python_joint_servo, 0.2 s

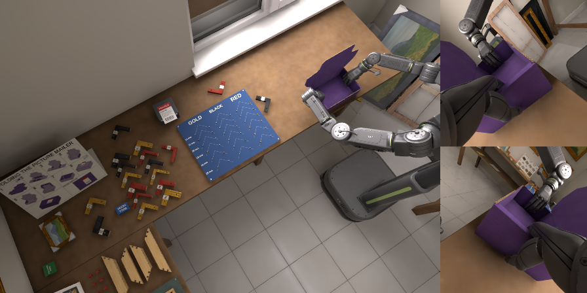R joints 51 12 -64 45 94 -59 -79, 558 -31 776, 0 6 -100, 1 100 6, 5, tips 12 30 104, 18 47 106, 3 48 104, -10 49 101, -23 49 91. L joints 46 32 -53 51 96 -69 -88, 552 215 786, 0 -3 -100, -6 100 -3, 4, tips 13 -33 104, 19 -49 105, 4 -50 105, -10 -51 102, -24 -52 92. Torso joints 769. Base. Camera 121 1124 2444, 28 -16 -95, -51 -86 -1
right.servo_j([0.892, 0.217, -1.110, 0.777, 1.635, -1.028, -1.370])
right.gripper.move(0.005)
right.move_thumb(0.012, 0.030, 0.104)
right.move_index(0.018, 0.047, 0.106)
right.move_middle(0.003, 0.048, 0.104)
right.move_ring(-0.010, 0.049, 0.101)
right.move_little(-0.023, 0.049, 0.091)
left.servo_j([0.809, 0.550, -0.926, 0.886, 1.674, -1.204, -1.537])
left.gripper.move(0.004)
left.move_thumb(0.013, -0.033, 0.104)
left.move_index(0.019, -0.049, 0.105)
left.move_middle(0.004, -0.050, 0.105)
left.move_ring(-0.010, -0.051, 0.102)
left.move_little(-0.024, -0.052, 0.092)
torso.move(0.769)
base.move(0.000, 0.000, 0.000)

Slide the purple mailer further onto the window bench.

right.servo_j([0.890, 0.208, -1.109, 0.762, 1.633, -1.023, -1.375])
right.gripper.move(0.000)
right.move_thumb(0.014, 0.045, 0.099)
right.move_index(0.017, 0.039, 0.103)
right.move_middle(0.004, 0.043, 0.102)
right.move_ring(-0.010, 0.047, 0.101)
right.move_little(-0.023, 0.047, 0.090)
left.servo_j([0.812, 0.550, -0.925, 0.877, 1.673, -1.205, -1.541])
left.gripper.move(0.000)
left.move_thumb(0.015, -0.050, 0.097)
left.move_index(0.017, -0.038, 0.101)
left.move_middle(0.004, -0.044, 0.103)
left.move_ring(-0.010, -0.048, 0.101)
left.move_little(-0.023, -0.049, 0.091)
